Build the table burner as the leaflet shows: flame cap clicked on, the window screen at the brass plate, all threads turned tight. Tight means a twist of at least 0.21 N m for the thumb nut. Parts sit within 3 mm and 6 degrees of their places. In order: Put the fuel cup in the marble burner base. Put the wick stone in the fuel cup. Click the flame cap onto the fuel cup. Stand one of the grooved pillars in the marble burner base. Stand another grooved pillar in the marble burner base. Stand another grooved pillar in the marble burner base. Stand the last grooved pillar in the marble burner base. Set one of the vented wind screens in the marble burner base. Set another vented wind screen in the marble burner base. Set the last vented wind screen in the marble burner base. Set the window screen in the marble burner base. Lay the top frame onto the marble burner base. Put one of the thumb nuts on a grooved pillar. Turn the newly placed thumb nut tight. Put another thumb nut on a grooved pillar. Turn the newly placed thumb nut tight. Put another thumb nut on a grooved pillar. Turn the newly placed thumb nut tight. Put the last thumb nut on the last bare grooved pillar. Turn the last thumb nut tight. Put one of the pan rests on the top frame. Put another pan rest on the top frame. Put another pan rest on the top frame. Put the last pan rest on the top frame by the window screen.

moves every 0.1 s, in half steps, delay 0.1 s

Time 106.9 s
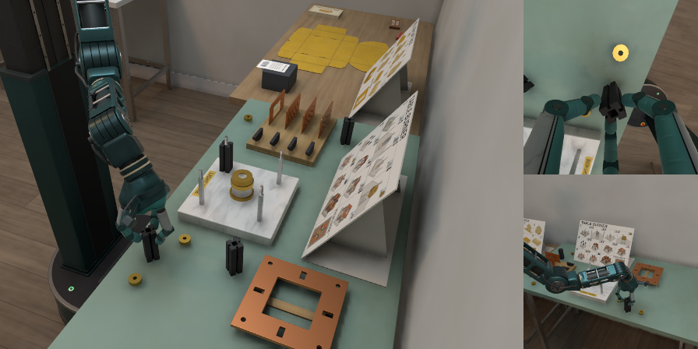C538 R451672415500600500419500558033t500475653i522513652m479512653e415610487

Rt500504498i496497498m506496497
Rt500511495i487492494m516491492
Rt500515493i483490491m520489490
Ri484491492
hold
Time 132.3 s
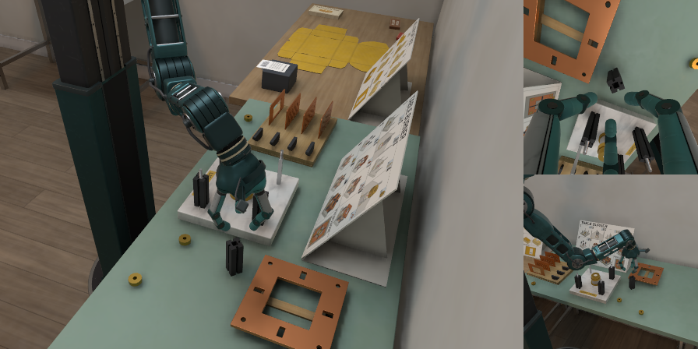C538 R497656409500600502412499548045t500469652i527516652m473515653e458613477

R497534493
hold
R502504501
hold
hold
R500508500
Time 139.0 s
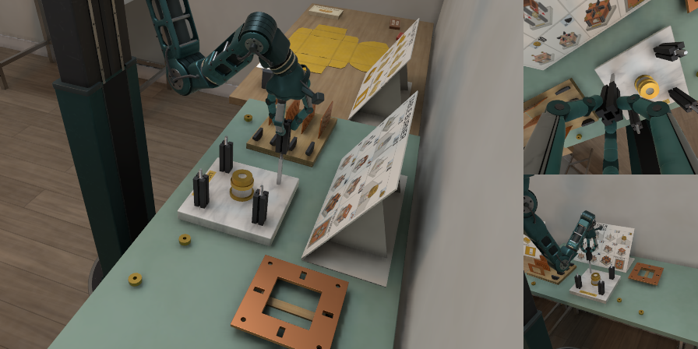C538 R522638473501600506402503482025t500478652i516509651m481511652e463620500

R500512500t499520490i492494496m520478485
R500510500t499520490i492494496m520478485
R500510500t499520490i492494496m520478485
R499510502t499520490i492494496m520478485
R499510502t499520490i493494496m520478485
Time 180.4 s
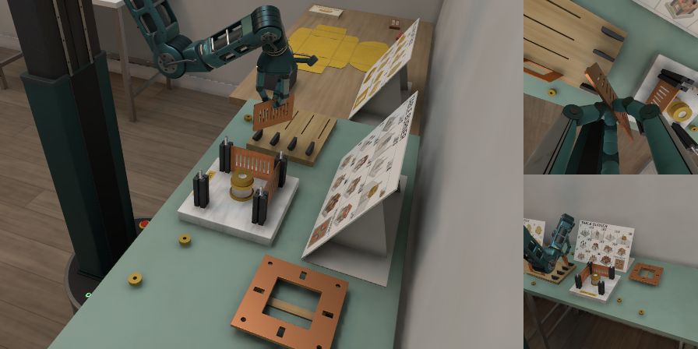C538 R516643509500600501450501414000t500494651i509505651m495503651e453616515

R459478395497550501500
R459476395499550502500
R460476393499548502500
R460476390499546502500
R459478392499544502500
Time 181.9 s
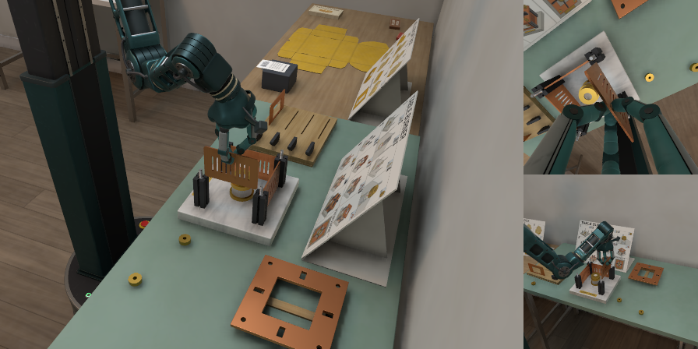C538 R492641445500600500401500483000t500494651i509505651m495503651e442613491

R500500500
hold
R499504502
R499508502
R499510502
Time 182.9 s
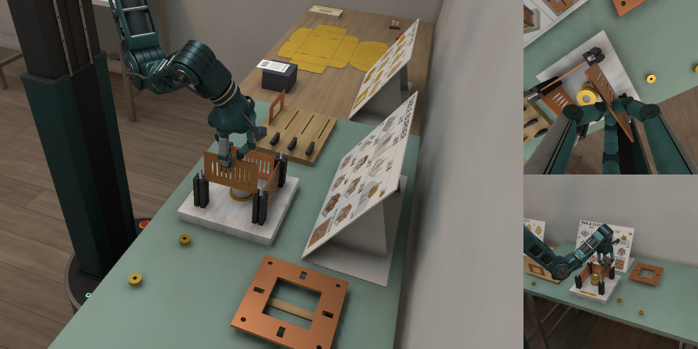C538 R492645445500600500402500483000t500494651i509505651m495503651e441614492

hold
R500500500
hold
R500506500
R500514500499500502500
R502522501
R502528501
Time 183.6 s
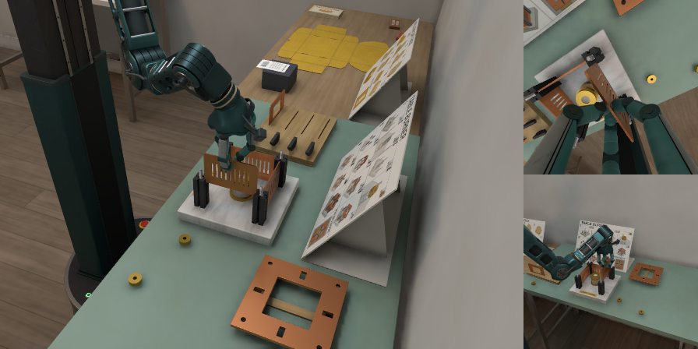C538 R492646445500600500402500483000t500494651i509505651m495503651e440614493

R500532500
R500536500
R499538502
R499540502
R500536500
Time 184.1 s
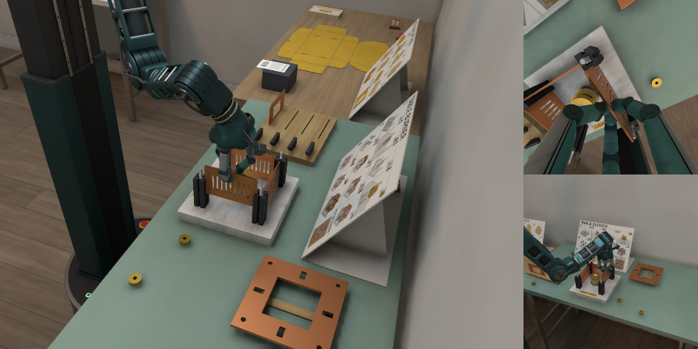C538 R492654445499600500402499483000t500494651i509505651m495503651e439616495

R500532500
R500528500
R500524500
R500514500
hold
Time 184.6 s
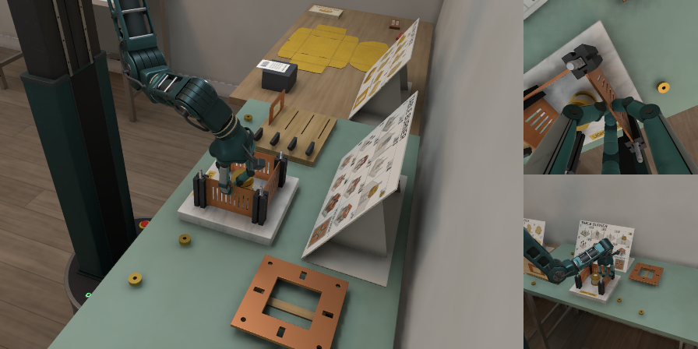C538 R492664446499600500402499483000t500494651i509505651m495503651e438617496

hold
Rt500519488i475486481m524486480
Rt500505498i493496497m506496497
Rt500499500i501500500m499500500
Rt500499500m499501500
Rt500498499i501500499m499501499
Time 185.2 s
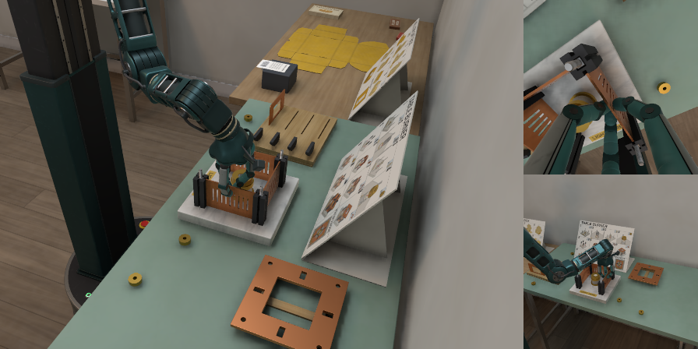C538 R492664446500600500402499483002t500492652i511506653m493504652e438617496

R500502500t500498499i501501499m499501499
Rt500493500i505503500m494504500
Rt500491501i506503500m492505501
hold
Ri501501501
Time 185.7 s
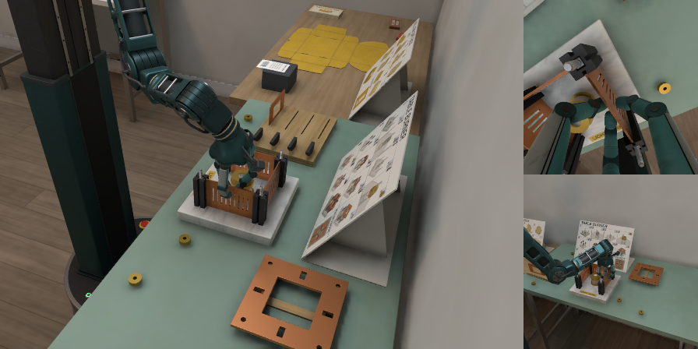C538 R492665446499600500402499483016t500484652i516509652m487508652e438617497

R500492500t500496500i502501500m496502500
R500472500
R504456509t500498501
R511452540500496500500
R520460574502494501500
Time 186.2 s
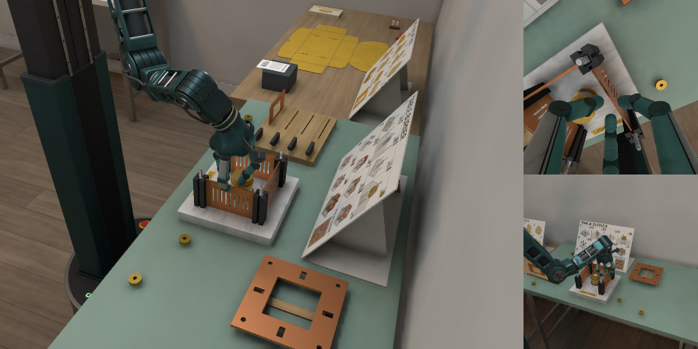C538 R493658447500600499402500482024t500479652i518510652m482510652e438617496

R528476600502492501500
R533492614500490500500
R534498620500486500500
R532500619502486501500
R532500616503486499500
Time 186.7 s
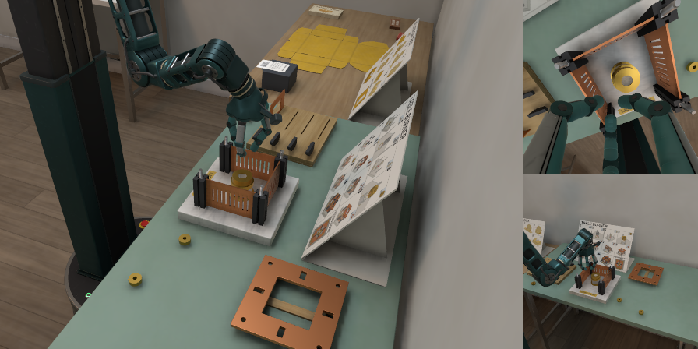C538 R500654475499600499404499473025t500480653i518511652m482510652e437621509

R532500616503484499500
R533498617501484498500
R533498617501484498500
R533498617503482499500
R532500616503482499500
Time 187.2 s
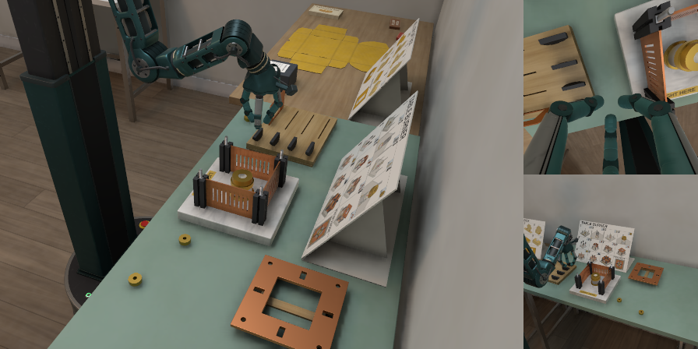C538 R509653507500600499409499459025t500480653i518511652m482510652e436623519

R533500617501484498500
R533498617501484498500
R533496617503486499500
R532498616502486501500
R533498617500488500500
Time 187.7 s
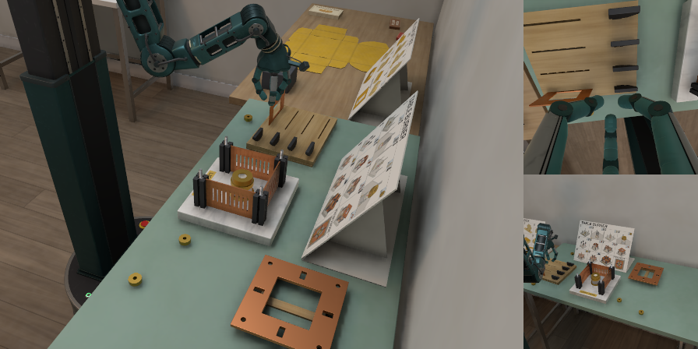C538 R516653536500600500415500447025t500480653i518511652m482510652e441622527

R531504613501490498500
R526518599503492499500
R518530573503494499500
R510536537
R504532509
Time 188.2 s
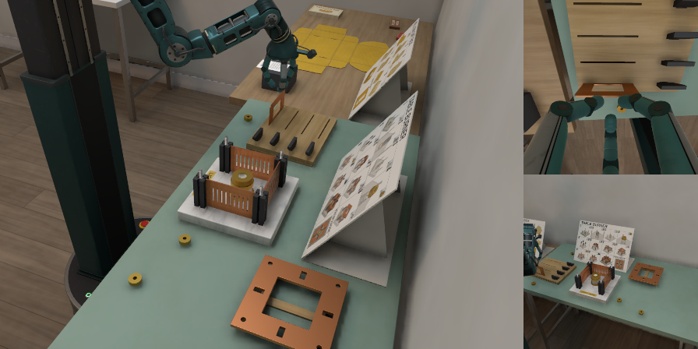C538 R524657564499600500421499439025t500480653i518511652m482510652e449618536

R501518498
hold
hold
hold
R500508500
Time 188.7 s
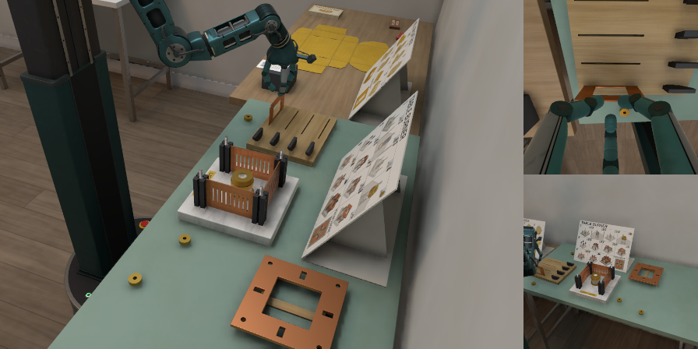C538 R524661564500600500421500439025t500480653i518511652m482510652e449618536

R500514500
R500520500
R502524501
R500528500
R500526500
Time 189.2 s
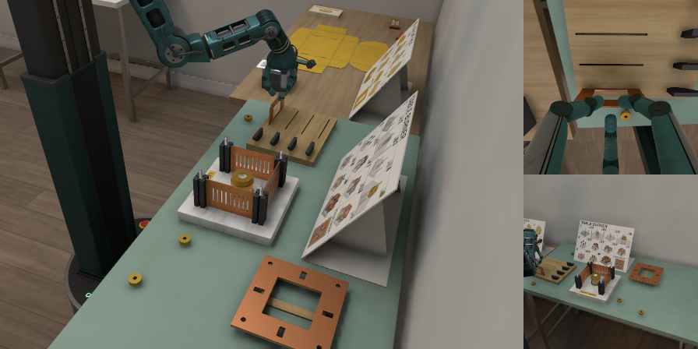C538 R524666565500600500420500439025t500480653i518511652m482510652e448619536

R500522500
R500516500
R500510500
hold
hold
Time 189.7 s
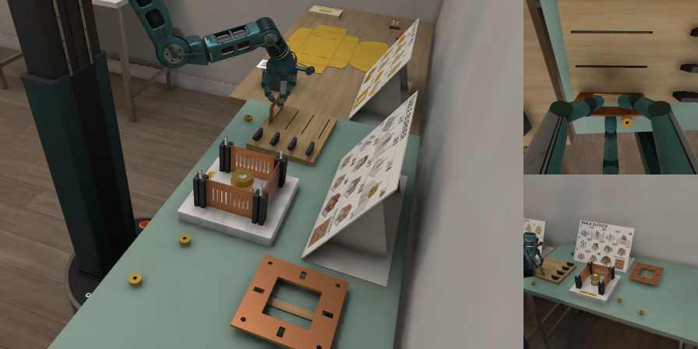C538 R524670565500600500420500439025t500480653i518511652m482510652e447619535

Rt500504499i499499500m502499500
Rt500506499i497498500m504498500
Rt500505500
Rt500504500i497498500m504498500
Rt500504500i497498500m504498500
Rt500505500i497498500m504498500
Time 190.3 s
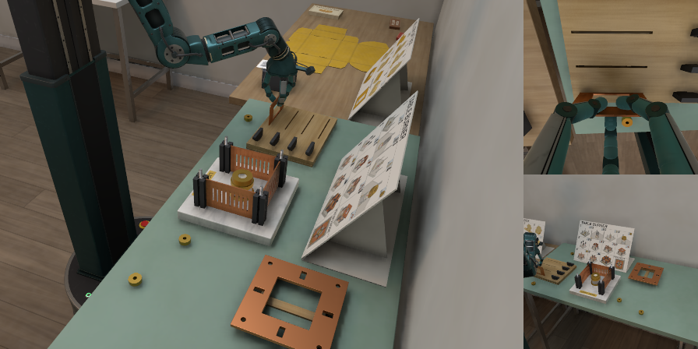C538 R524670565500600500421500439015t500486652i515509652m486508652e447619535

Rt500504500i496498500m504498500
Rt500504500i496498500m504498500
Rt500505500i496498500m504497500
Rt500505500i496498500m500500499
Ri496498500m500500499
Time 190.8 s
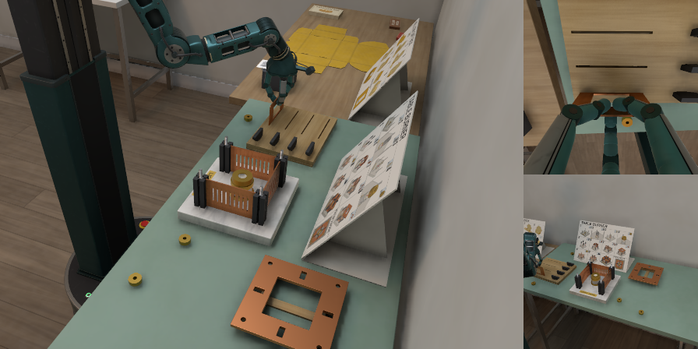C538 R524670565500600500420500439005t500491653i510506652m489506653e447619535

Rt500504499i496498500
Ri496498500
Rt500502499i499499499m502499499
Rt500514492i485491489m517490490
Rt500525483i472484476m530483477
Rt500532475i464479464m537479465
Rt500531476i466480466
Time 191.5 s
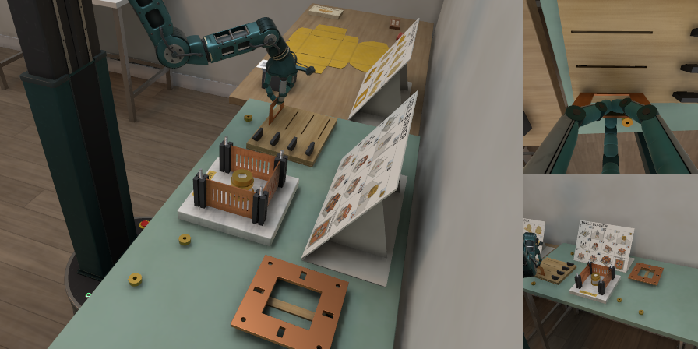C538 R524670565500600500420500439000t500494652i506504651m490506652e447619535

Rm535480467
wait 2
R500494500
R500490500
R500486500
R500484500
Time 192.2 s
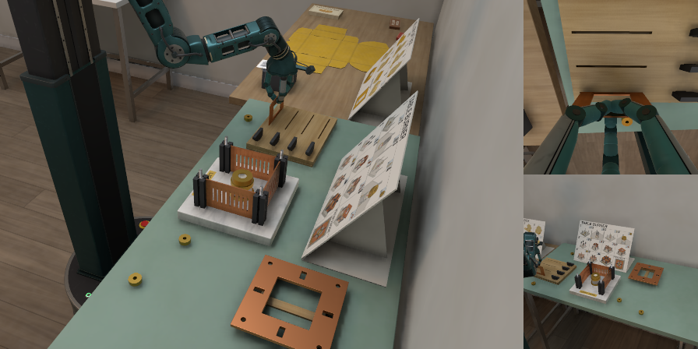C538 R524669565500600500420500439000t500495652i505503651m491505651e447619535

R500482500
R499478497
R500466493
R499458483
R500454455
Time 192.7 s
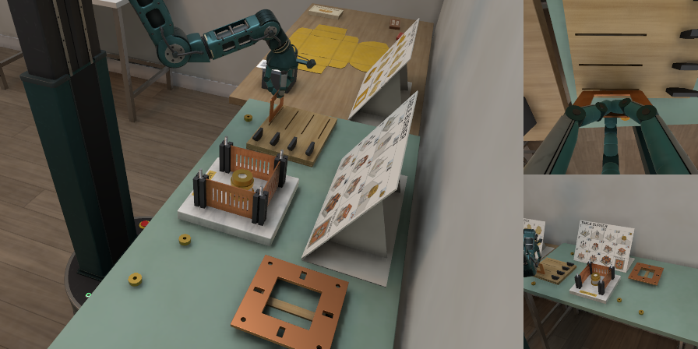C538 R524663564500600500420500439000t500495652i505503651m491505651e448619535

R498454423
R498460405
R499466396
R497468395
R499466396
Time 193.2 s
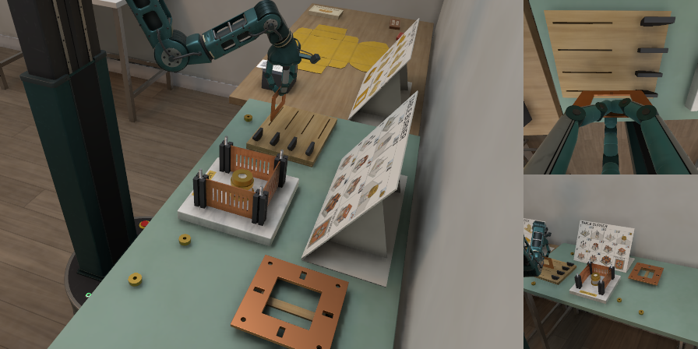C538 R524652544500600501420501439000t500495652i505503651m491505651e449619529

R498468397
R498470397
R499476407
R500486420
R500504446497502501500
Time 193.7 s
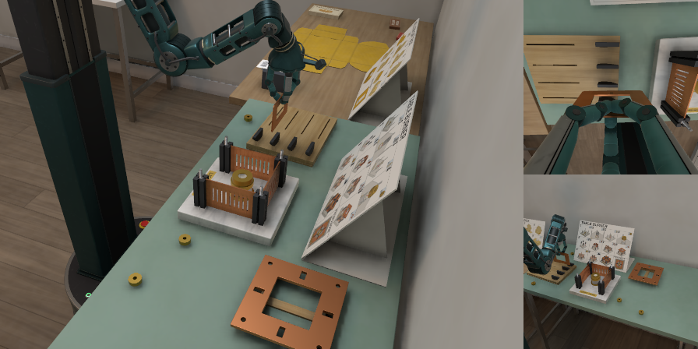C538 R524645519500600501420501439000t500495652i505503651m491505651e452617519

R499518471
R498516492
R498506499
hold
hold
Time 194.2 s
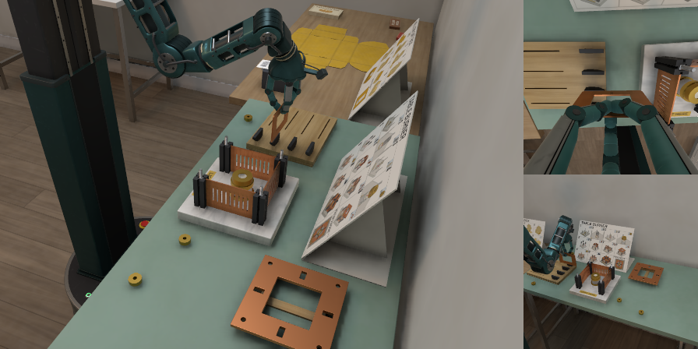C538 R524646509500600500420500440000t500495652i505503651m491505651e452617516

B496500500
B486500500
B471500500
B458500500
B447500501
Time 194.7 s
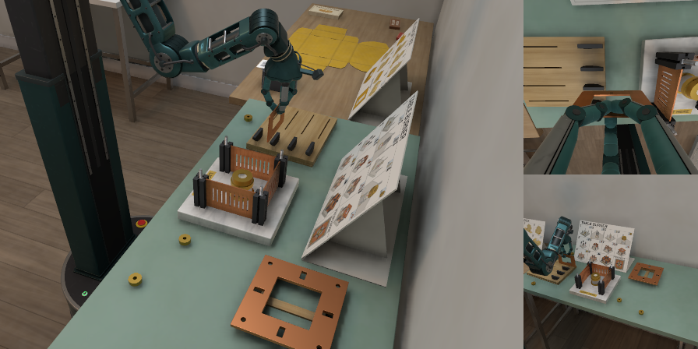C538 R520647511499600500420499440000t500495652i505503651m491505651e447617518

B442500501
B442500500
B447500500
B455500500
B468500500
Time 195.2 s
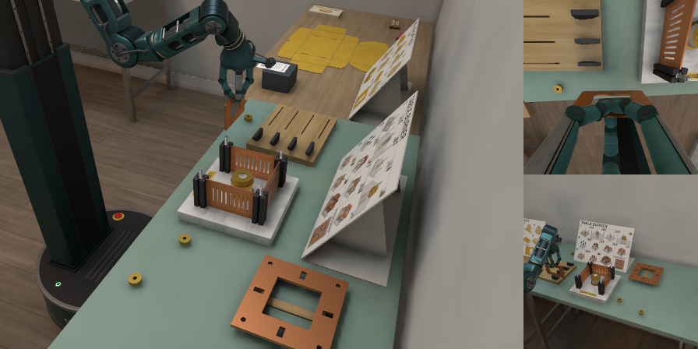C538 R490646521500600500420500440000t500495652i505503651m491505651e419617528

B484500500
hold
R509504496502500501500
hold
hold
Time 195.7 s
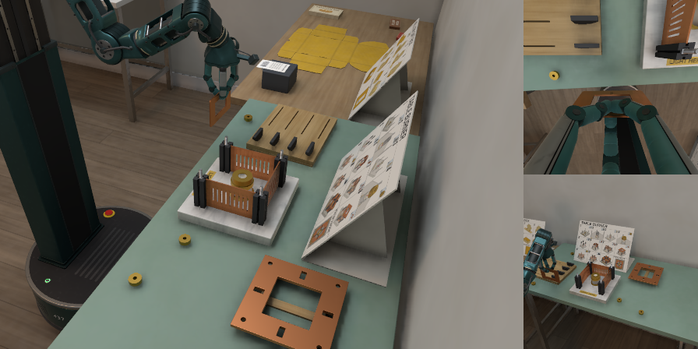C538 R482646524500600500420500440000t500495652i505503651m491505651e411617531

hold
hold
hold
hold
R502498497
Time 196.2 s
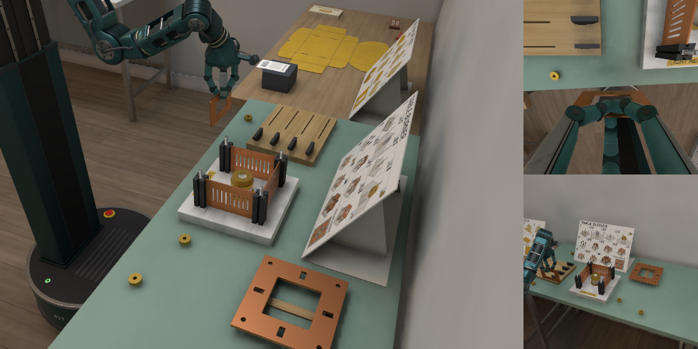C538 R482646524500600500420500440000t500495652i505503651m491505651e411617530

R500480486
R498462468
R499458438
R499466410500498500500
R500472394502498501500
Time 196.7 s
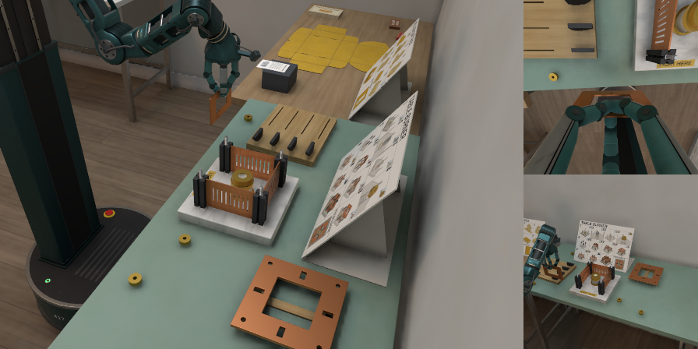C538 R482640517500600500420500440000t500495652i505503651m491505651e414614527

R500474390502498501500
R498474390500498500500
R496476392
R495482394500498500500
R499492396
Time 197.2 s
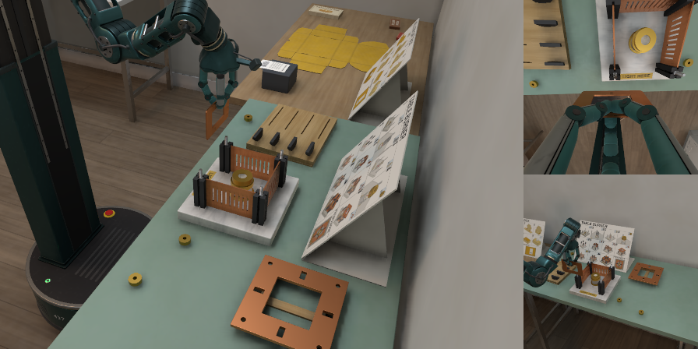C538 R482633488500600501421501438000t500495652i505503651m491505651e420606510

R501516416
R499540441498498499500
R499544471
R500532493
R501518503
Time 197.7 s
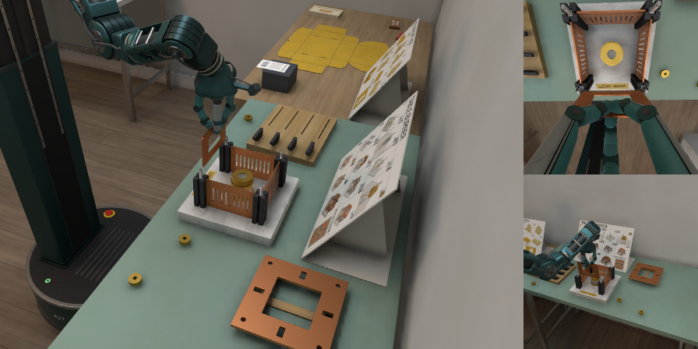C538 R482639468500600502422501437000t500495652i505503651m491505651e421599500

hold
hold
hold
hold
R497504501
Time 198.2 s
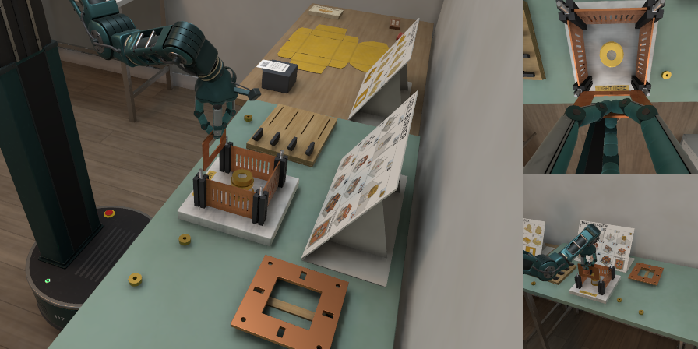C538 R482641468500600501422501437000t500495652i505503651m491505651e421599500

R496508502500502500500
R496510502
R499508502
R500510500
R500510500
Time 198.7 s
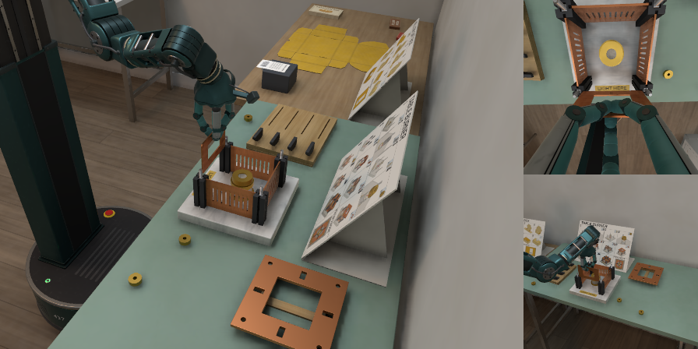C538 R481643469500600501422501438000t500495652i505503651m491505651e420600501

hold
hold
hold
R500508500
R498518499501500498500
R498526499
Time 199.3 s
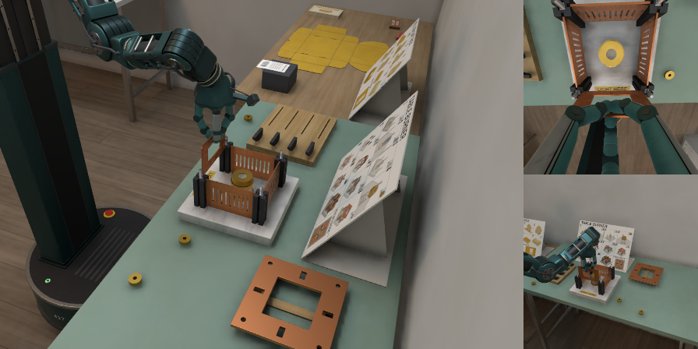C538 R482645469500600501422501438000t500495652i505503651m491505651e420601501

R500530500
R500534500
R499538502
R500538500
R500538500
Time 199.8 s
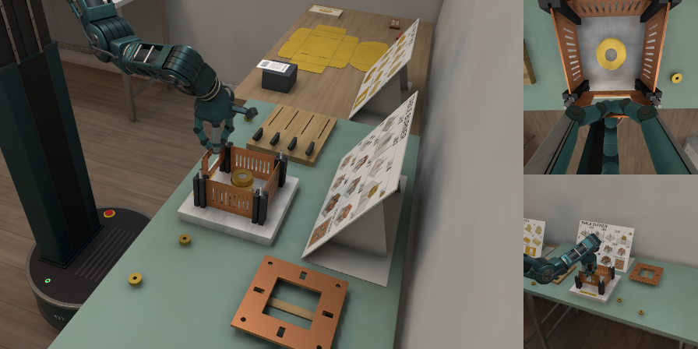C538 R481654469501600502422502438000t500495652i505503651m491505651e419602501

R500536500
R500532500
R500526500
R500520500
R500510500
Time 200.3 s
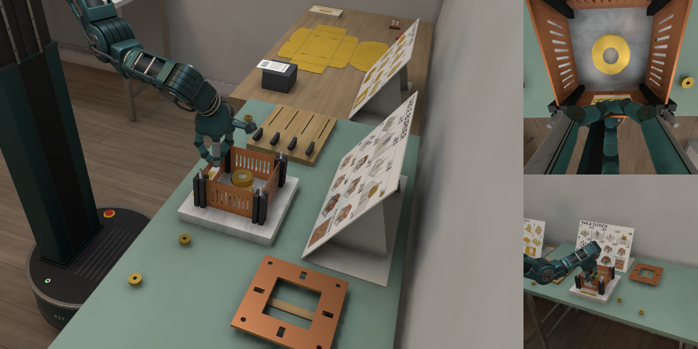C538 R481663469501600502422502438000t500495652i505503651m491505651e419602502

hold
Rt500530477
hold
R500500500t500524484i473484477m528484478
Rt500509495i490494494m511494494
Rt500499500i501500500m499500500
Rt500499500
Rt500498499i501501499m499501499
Rt500498499i501501499m499501499
Rt500493500i504502500m496502500
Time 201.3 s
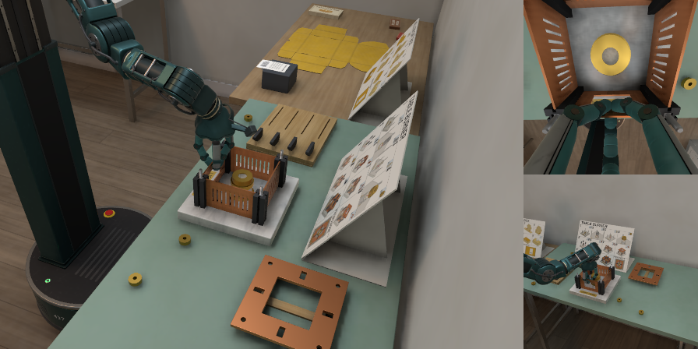C538 R481664468501600501422502438003t500492653i508504652m488507652e419602502

Rt500489500i507504501m493504500
Rt500491500i507504501
Rt500496500m497502501
R500496500t500497501i504502501m498501501
R500478500t500493501i508504501m494503501
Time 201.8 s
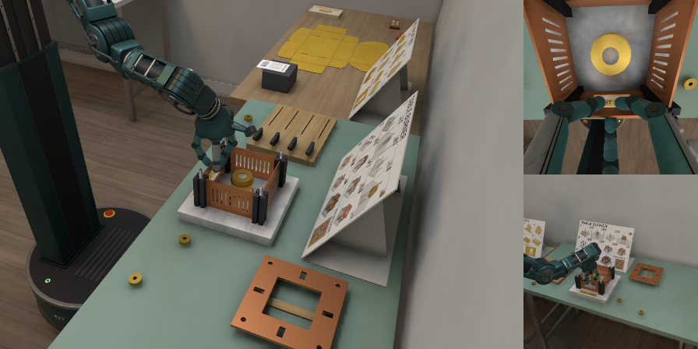C538 R481664469501600501422502438020t500482652i515508652m482510652e419602502

R498456499500502500500t500487500i512507500m490506500
R489434488500512500500t500483500i515509500m486508500
R474422477502522501500t500484500i514508500m487508500
R450432455502534501500t500490500
R430452435501544503500
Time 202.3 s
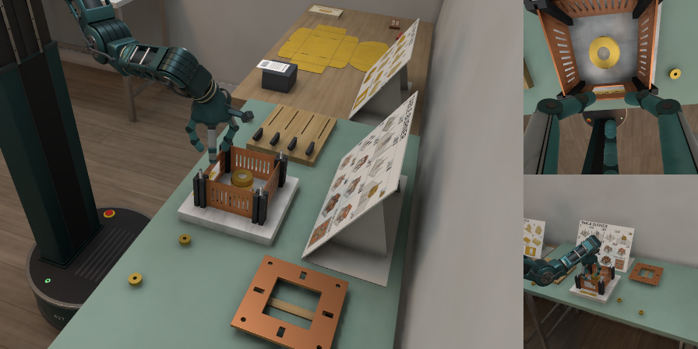C538 R479651466501600501417502445053t500464653i530517652m469518653e417603501

R419476426501554503500
R416492422499558502500
R413504420499562502500
R415508421499562502500
R415512424499562502500
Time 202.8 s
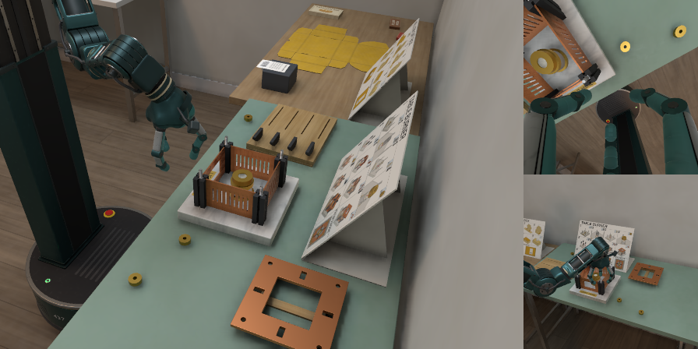C538 R458645446501600501400501491063t500460653i534520653m465520653e405607497

R414512423499560502500
R415512421499556502500
R416512422499552502500
R426516430499542502500
R437522442497532501500
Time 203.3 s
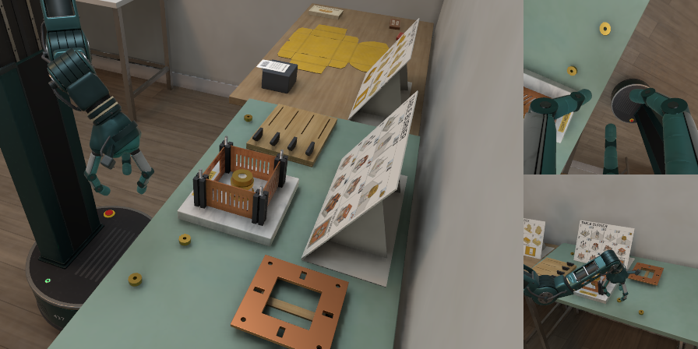C538 R435648425501600501410500544064t500460653i534520653m465520653e395607492

R458528462497520501500
R478528479497510501500
R493518493499504502500
R498506499
hold
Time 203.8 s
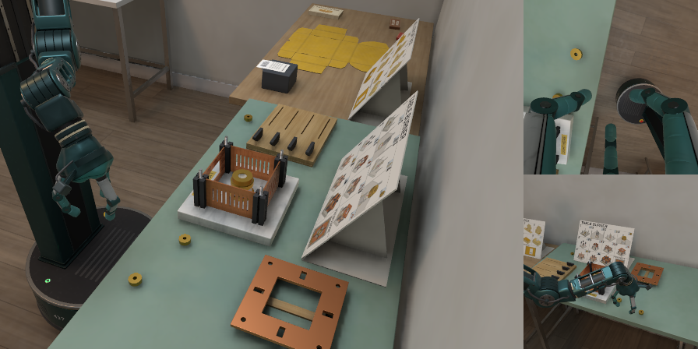C538 R425654416500600501419500559064t500460653i534520653m465520653e392605489

hold
B502500500
B509500500
B518500500
B528500500
